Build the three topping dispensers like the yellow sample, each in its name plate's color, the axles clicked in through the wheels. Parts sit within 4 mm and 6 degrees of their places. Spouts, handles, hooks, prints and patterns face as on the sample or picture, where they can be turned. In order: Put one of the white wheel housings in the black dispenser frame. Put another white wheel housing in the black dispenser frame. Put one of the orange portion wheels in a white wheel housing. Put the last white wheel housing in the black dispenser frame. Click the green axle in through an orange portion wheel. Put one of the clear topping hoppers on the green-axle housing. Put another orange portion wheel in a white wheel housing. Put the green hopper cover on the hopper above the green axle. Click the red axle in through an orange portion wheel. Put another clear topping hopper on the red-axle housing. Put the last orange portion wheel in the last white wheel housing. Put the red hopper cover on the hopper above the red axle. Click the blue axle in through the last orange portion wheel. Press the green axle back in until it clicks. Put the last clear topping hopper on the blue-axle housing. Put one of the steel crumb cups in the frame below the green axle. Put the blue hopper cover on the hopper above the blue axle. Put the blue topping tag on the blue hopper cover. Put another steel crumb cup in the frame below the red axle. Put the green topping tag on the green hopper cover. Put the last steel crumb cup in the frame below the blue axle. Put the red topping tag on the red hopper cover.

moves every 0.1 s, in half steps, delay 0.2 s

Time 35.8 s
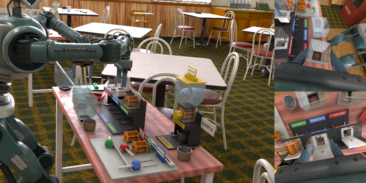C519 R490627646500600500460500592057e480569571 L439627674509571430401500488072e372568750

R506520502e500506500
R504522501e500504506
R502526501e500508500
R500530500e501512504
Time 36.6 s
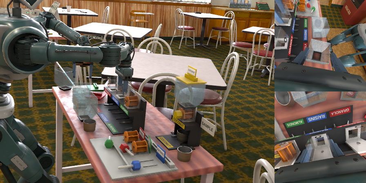C519 R491637646499600501460499592057e480574572 L439627674509571430401500488072e372569750

hold
R500500500500500500515
hold
hold
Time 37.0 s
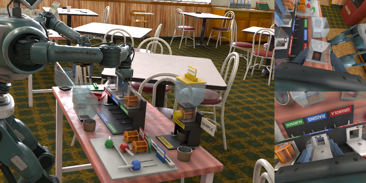C519 R491637646499600501460499592066e480574572 L439627674509571430401500488072e372569750

hold
R500498500
R500480500
R500456500
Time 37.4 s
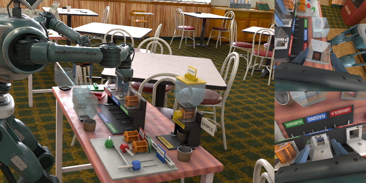C519 R491637646499600501460499592072e480574572 L439627674509571430401500488072e372569750

R500432500
R497420497500502500500
R482430478500510500500
R466452454500520500500e498470451
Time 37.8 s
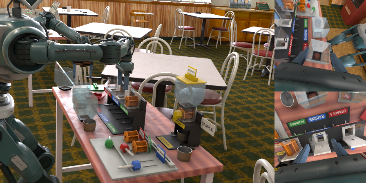C519 R491622646500600501461499592072e479568571 L439627674509571430401500488072e372569750

R453484434500530500500e496480430
R447508426499534502500
R452522425499536502500
R461524428500538500500
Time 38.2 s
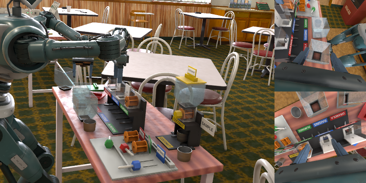C519 R481620632500600501482499598072e478564558 L439627674509571430401500488072e372568750

R473526431500538500500
R484526437499538502500
R491526439498538501500
R497524441498538501500
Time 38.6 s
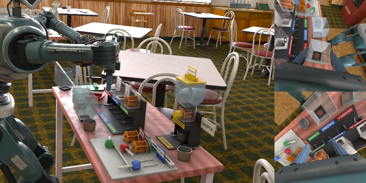C519 R476625618500600502510498599072e475567543 L439627674509571430401500488072e372568750

R500524444500538500500
R502524446500538500500
R504524445500538500500
R504524445499536502500
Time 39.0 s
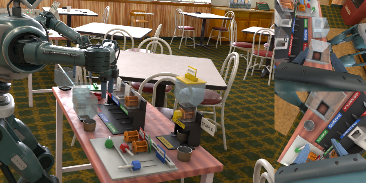C519 R475630606500600501537499593072e471570532 L439627674509571430401500488072e372568750

R506526445500536500500e470506453
R507524448498538499500
R509524448498538499500
R509524448500536500500
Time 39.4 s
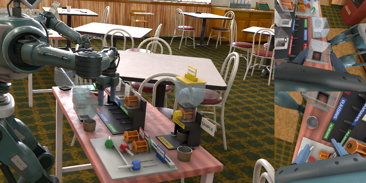C519 R477634596500600501558499581072e464572522 L439627674509571430401500488072e372568750

R510524447500538500500
R510524447500538500500
R509524448500538500500
R509524448500538500500
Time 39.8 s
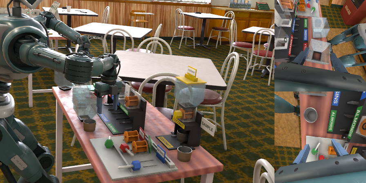C519 R479640584500600501580499560072e457574513 L439627674509571430401500488072e372568750

R511524449499538502500
R511524449500536500500
R512524447498536499500
R510524447498538499500
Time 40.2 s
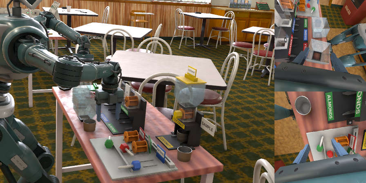C519 R481645575500600501592500539072e450576507 L439627674509571430401500488072e372568750

R509524450500536500500
R510522453500534500500
R510518461500528500500
R507514471500520500500
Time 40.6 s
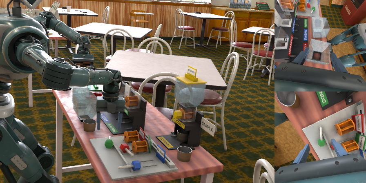C519 R483650564500600501599500513072e444576502 L439627674509571430401500488072e372568750

R502506486500510500500
hold
R500500500
hold
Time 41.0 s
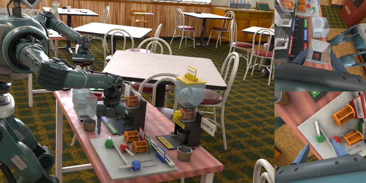C519 R484651560500600501600500504072e441576501 L439627674509571430401500488072e372568750

R500502500500500500475
R499514502
R501530502500502500500
R502542501
R502544501
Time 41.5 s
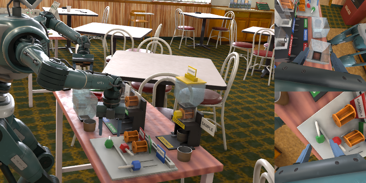C519 R484654560500600501600500503051e442577502 L439627674509571430401500488072e372568750

R500540500
R500532500
R500520500
hold
